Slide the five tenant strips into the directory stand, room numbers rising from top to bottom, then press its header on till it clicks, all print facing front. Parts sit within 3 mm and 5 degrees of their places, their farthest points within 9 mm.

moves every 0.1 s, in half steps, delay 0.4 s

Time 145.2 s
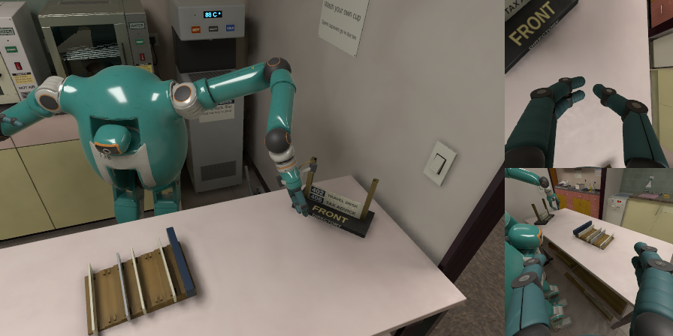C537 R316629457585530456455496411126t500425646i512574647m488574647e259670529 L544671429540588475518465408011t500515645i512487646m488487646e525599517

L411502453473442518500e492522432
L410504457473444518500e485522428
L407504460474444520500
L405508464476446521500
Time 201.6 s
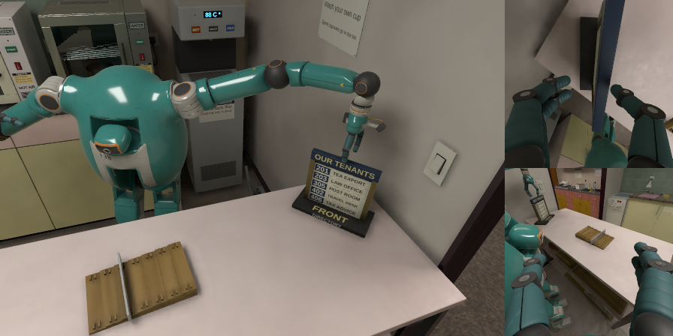C537 R317629458585530456455496411126t500425646i512574647m488574647e259670528 L584645472501600501448502415067t500548647i512463647m488464647e525601516

L439498450520500475500
L441498452517500475500
L452498463516500479500
L466498474511500486500
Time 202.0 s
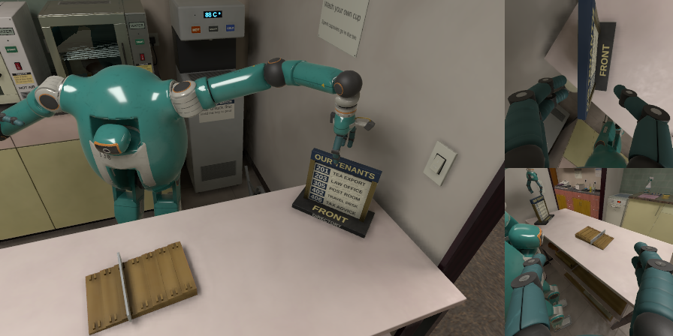C537 R317628458585530456455496411126t500425646i512574647m488574647e258670529 L574639464518598513450520416067t500545646i512460647m488461647e525600518

L482500484504500493500
hold
hold
hold
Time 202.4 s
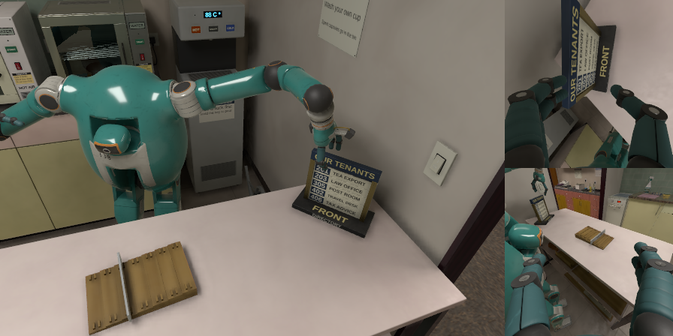C537 R316628457585530456455496411126t500425646i512574647m488574647e259670529 L563638455534591525455539419064t500541646i512460647m488460647e525600512

L506502503500500503500t500492500i500508500m500508500
L511502506497500506500t500488500i500512500m500512500
L521504513493500510500t500488500i500512500m500512500
L530504521490500516500
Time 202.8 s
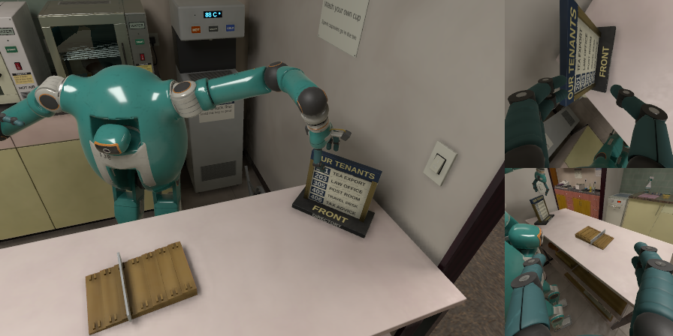C537 R317628458585530456455496411126t500425646i512574647m488574647e259670529 L562638454536590526456541420064t500541646i512460647m488460647e525600511

L538504527487500518500t500493498i500505499m500506499
L544504527484500521500t500496500i500503500m500504500
L547504530484500524500t500495499i500504499m500504499
L547506530486500523500t500488497i500509498m500509498
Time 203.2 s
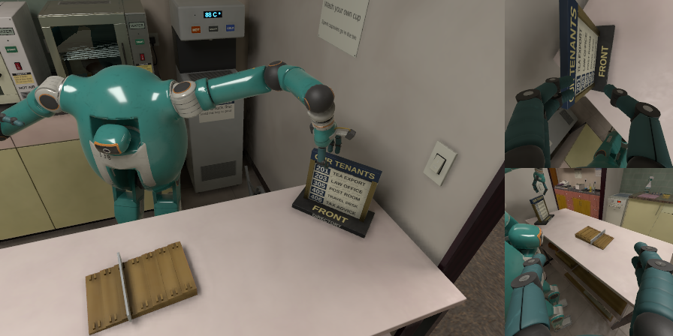C537 R316629457585530456455496411126t500425646i512574647m488574647e259670529 L565639456531592523454535418041t500530646i512471647m488471647e525600512

L544508527486500523500t500498500i500501500m500502500
L540510526486500520500t500494498i500505499m500505499
L531522520489500514500t500506502i500498501m500497501
L518534513494500508500
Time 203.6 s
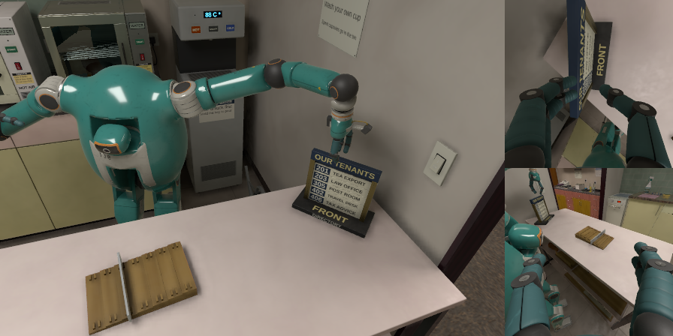C537 R317629458585530456455496411126t500425646i512574647m488574647e259670529 L574640462514598511449517415030t500524645i512475646m488477646e525600516

L508540506
L501540501
L499532501500500500500
L500522500
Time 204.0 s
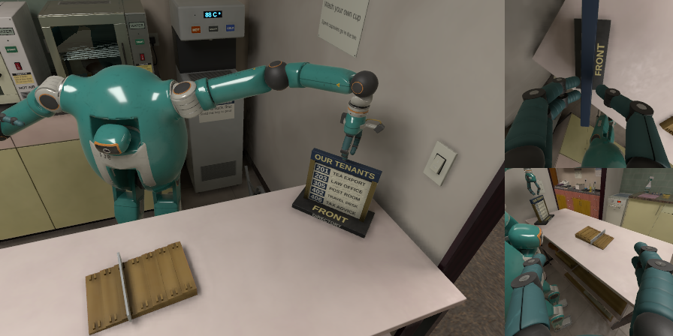C537 R317629458585530456455496411126t500425646i512574647m488574647e259670529 L581644467501600502448502415024t500521645i512479646m488480646e526601514

L500512500
hold
hold
hold
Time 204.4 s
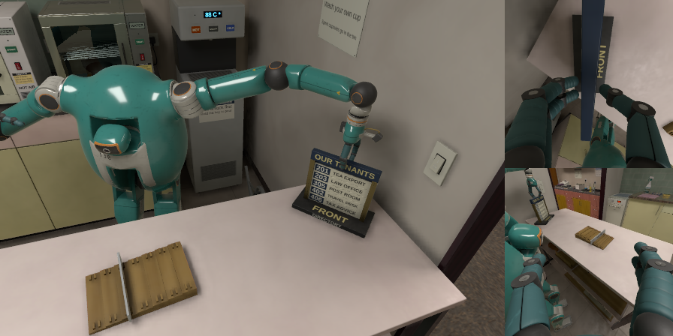C537 R317629457585530456455496411126t500425646i512574647m488574647e259670529 L582651467500600502448501415029t500524646i512477646m488478646e526601515

hold
hold
L501498499
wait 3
Lt500495500i500504500m500505500
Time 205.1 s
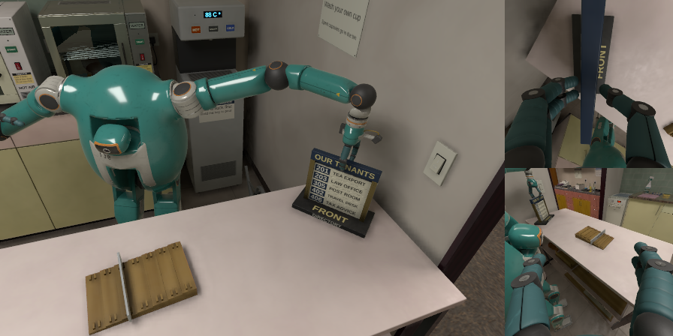C537 R317629457585530456455496411126t500425646i512574647m488574647e259670529 L582652467500600502448501415029t500524646i512477646m488478646e526601515

hold
Lt500494500m500505500
Lt500495500i500504500m500505500
Lt500495500i500504501m500505500
Lt500499500m500499500
